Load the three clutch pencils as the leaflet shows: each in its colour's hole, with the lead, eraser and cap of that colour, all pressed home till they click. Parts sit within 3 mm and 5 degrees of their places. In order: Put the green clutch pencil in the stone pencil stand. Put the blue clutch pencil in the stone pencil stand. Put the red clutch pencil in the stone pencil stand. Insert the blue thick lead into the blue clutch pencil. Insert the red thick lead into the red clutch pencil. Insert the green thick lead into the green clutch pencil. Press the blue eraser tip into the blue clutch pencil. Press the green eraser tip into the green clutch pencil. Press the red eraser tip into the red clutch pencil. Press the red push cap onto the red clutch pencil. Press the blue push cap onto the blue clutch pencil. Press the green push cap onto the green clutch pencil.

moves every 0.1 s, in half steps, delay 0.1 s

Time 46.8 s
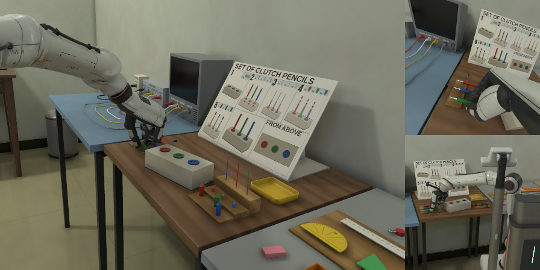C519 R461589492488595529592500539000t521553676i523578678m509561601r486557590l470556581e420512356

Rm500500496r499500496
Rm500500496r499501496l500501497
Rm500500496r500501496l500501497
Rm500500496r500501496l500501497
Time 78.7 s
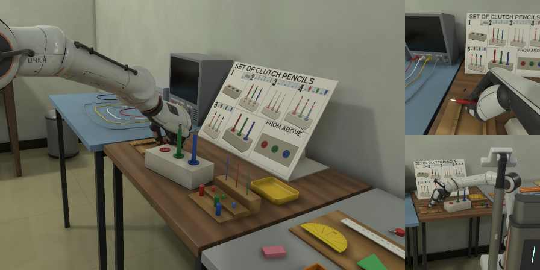C519 R477589501479584550592500539000t521553676i524579678m509561603r486557592l470556582e424513359

Rt501513496i499486495m500500495r500500496l501501496
Rm500500496r500501496
Rm500500496r500501496l500501497
Rm500500496r500501496l500501497
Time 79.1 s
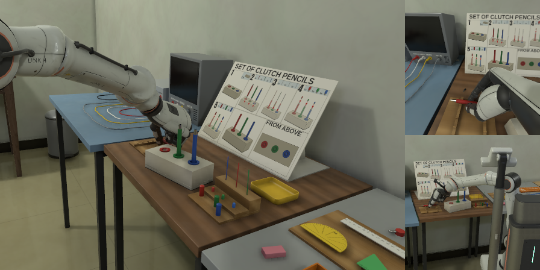C519 R477589501479584550592500539000t521553676i523579678m509561597r486557586l470557577e424513359

Rm500500496r499501496l500501497
Rt501507498i501492498m500500499r500500499l500500499
Rt501500500i500499500m500500503r500499503l500499502
Rt500499500i500501500m500500503r500499503
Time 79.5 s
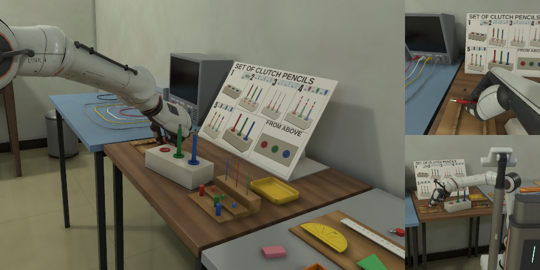C519 R477589501479584550592500539000t521553676i523580679m509561593r486558582l470558574e424513359

Rt500498500i500501499r500500502
Rt500498500i500502499
Rt500497500i500502500
Rt500497500i500503500
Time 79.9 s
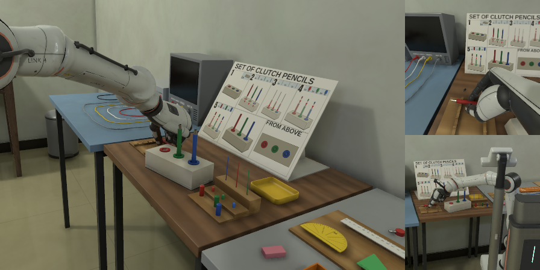C519 R477589501479584550592500539000t521551676i523582678m509562596r486557585l469557576e424513359

Rt500497500
hold
R501496498i499500500
hold
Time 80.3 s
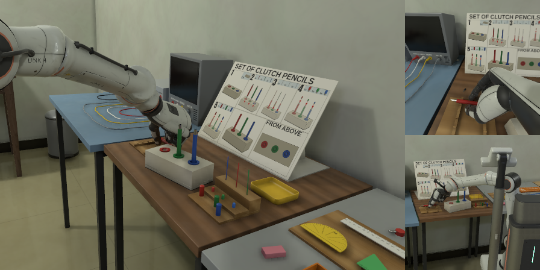C519 R477589501479584550592500539004t521548676i523584678m509562596r486557585l469557576e424513359

Rt500501500m500500502r500500502l501500502
R498496499m500499504r500500503l501499505
Rm500498505l500499505
Rm500499504r500500503l500499505
Rm500500503r499500503
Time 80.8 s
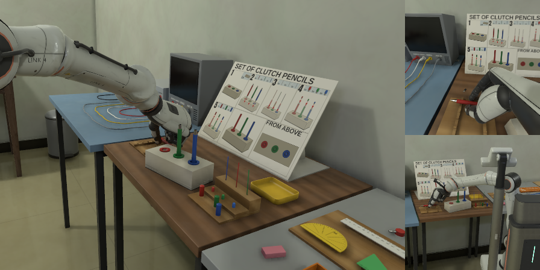C519 R477589501479584550592500539002t521549676i522584678m509560600r486557588l470556581e424513359

Rt500502500i501497500m499502505r499500505l501500502
Rt500504500i501495500m499502504
Rt500504500i501495500r500500502l500500501
Rt500504500i500495500
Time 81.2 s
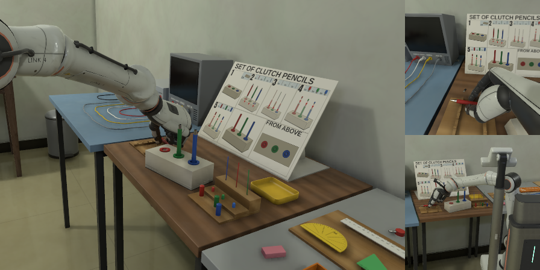C519 R477589501479584550592500539000t522551676i523581678m509561605r486557593l470555584e424513359

Rt500505498i500493497m500500499
Rt501517494i503481493m500500496r500500496l501501497
Rt503529488i505472487m500499495l501501496
Rt504532487i506470486m500500495r500500496l501501496
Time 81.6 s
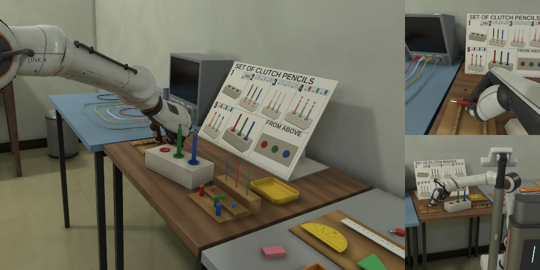C519 R477589501479584550592500539000t521552676i523578678m509562604r486557593l470556584e424513359

Ri502470486m501500495r500500496l501501496
Rt507529488m501500496r500501496
Ri504473488m500500496r500501496l500501497
Rt511530488m500500496r500501496l500501497
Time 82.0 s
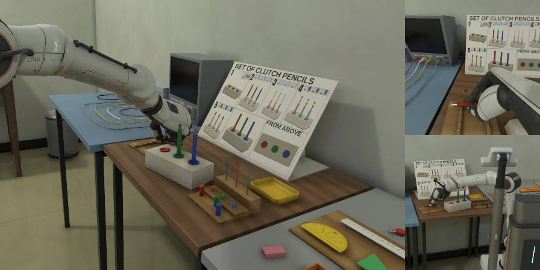C519 R477588502479584551592499539000t516555675i524575677m509562597r486557587l470557578e424513359

Rm500500496r500501496l500501497
R500502496m500500496r500501496l500501497
R500480494
R500458494498500499500t512530487m500501497r499502498l500501498
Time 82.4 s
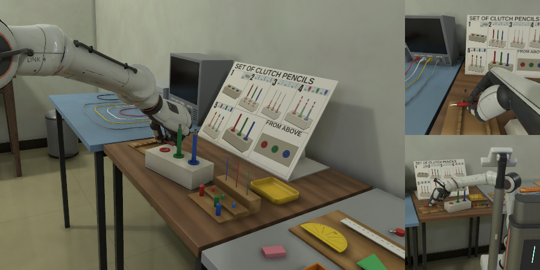C519 R477588501479584550592500539000t517555675i524575677m509562592r486559581l469559574e424513358

R500446494492496494500
R499452493480490490500i504474487m500502498r499502499
R499456493473486487500
R498458490470486483500t505524490i504476488r500501499
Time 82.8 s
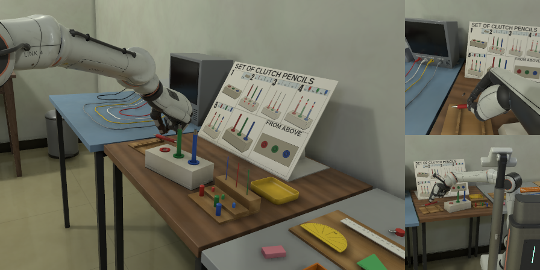C519 R478579500481588544591499542000t520560673i525571676m509563589r485560580l469560573e424513358

R498460490471486481500t504524490i503475488
R498466490476488484500t502497503i498503502m500498517r500496514l501496512
Rt503498503i499502502
R499496497t504500502i500500501
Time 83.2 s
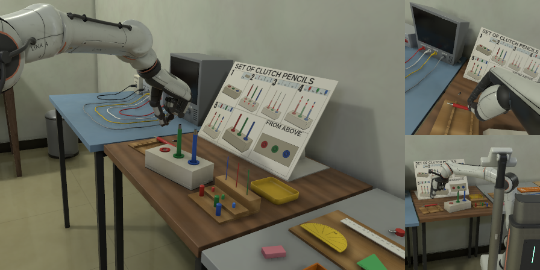C519 R478571497490597523586497551000t518558675i523574678m509562599r486557588l469556580e424514363

Rt503508498i501492497m499500502r500500502l501500501
R501498498t503510496i502489496m500499495r500500497l501501497
R506512496501500503500t502507497i501493497m500500497
R513530495504498506500t502499499i500502499m500500499r500500499l501500500
